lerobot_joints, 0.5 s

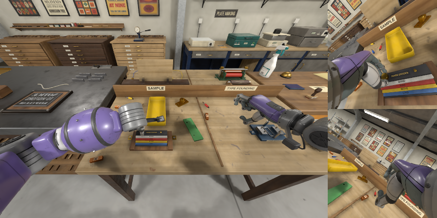R joints -16 77 26 121 72 -10 3, 486 -306 1053, 56 26 -79, 72 33 61, 28, tips 16 17 107, 16 76 108, 6 43 74, -10 40 66. L joints 76 37 -69 122 27 -103 86, 469 105 947, 0 1 -100, -95 -31 0, 19, tips 15 -27 124, 24 -61 126, 6 -60 126, -10 -40 66. Torso joints 469. Base. Head 0 42. Camera 152 0 1365, 74 0 -67, 0 -100 0
{"right_j1.pos": -16.5, "right_j2.pos": 77.1, "right_j3.pos": 26.1, "right_j4.pos": 121.3, "right_j5.pos": 71.8, "right_j6.pos": -10.0, "right_j7.pos": 3.2, "right_grip.pos": 29, "right_thumb_x.pos": 16.1, "right_thumb_y.pos": 16.8, "right_thumb_z.pos": 107.1, "right_index_x.pos": 16.1, "right_index_y.pos": 76.4, "right_index_z.pos": 107.7, "right_middle_x.pos": 6.4, "right_middle_y.pos": 43.2, "right_middle_z.pos": 74.3, "right_ring_x.pos": -9.9, "right_ring_y.pos": 40.5, "right_ring_z.pos": 65.5, "left_j1.pos": 76.3, "left_j2.pos": 36.7, "left_j3.pos": -69.4, "left_j4.pos": 121.5, "left_j5.pos": 27.4, "left_j6.pos": -103.1, "left_j7.pos": 86.3, "left_grip.pos": 19, "left_thumb_x.pos": 14.9, "left_thumb_y.pos": -27.2, "left_thumb_z.pos": 124.4, "left_index_x.pos": 23.9, "left_index_y.pos": -61.2, "left_index_z.pos": 126.1, "left_middle_x.pos": 6.3, "left_middle_y.pos": -60.4, "left_middle_z.pos": 125.7, "left_ring_x.pos": -10.3, "left_ring_y.pos": -40.1, "left_ring_z.pos": 65.6, "t1.pos": 469.3, "forward.pos": 0.0, "left.pos": 0.0, "turn_left.pos": 0.0, "pan.pos": -0.1, "tilt.pos": 41.9}

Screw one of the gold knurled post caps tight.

{"right_j1.pos": -16.5, "right_j2.pos": 77.1, "right_j3.pos": 26.2, "right_j4.pos": 121.3, "right_j5.pos": 71.9, "right_j6.pos": -10.0, "right_j7.pos": 3.2, "right_grip.pos": 29, "right_thumb_x.pos": 16.1, "right_thumb_y.pos": 16.7, "right_thumb_z.pos": 107.2, "right_index_x.pos": 16.0, "right_index_y.pos": 76.5, "right_index_z.pos": 107.7, "right_middle_x.pos": 6.5, "right_middle_y.pos": 43.2, "right_middle_z.pos": 74.4, "right_ring_x.pos": -9.9, "right_ring_y.pos": 40.4, "right_ring_z.pos": 65.0, "left_j1.pos": 76.6, "left_j2.pos": 43.5, "left_j3.pos": -69.4, "left_j4.pos": 123.5, "left_j5.pos": 32.1, "left_j6.pos": -87.4, "left_j7.pos": 69.6, "left_grip.pos": 1, "left_thumb_x.pos": 15.8, "left_thumb_y.pos": -37.5, "left_thumb_z.pos": 122.3, "left_index_x.pos": 22.7, "left_index_y.pos": -54.6, "left_index_z.pos": 123.9, "left_middle_x.pos": 6.3, "left_middle_y.pos": -55.3, "left_middle_z.pos": 123.2, "left_ring_x.pos": -10.4, "left_ring_y.pos": -40.0, "left_ring_z.pos": 62.7, "t1.pos": 469.3, "forward.pos": -0.2, "left.pos": -0.1, "turn_left.pos": 0.0, "pan.pos": -0.1, "tilt.pos": 41.9}
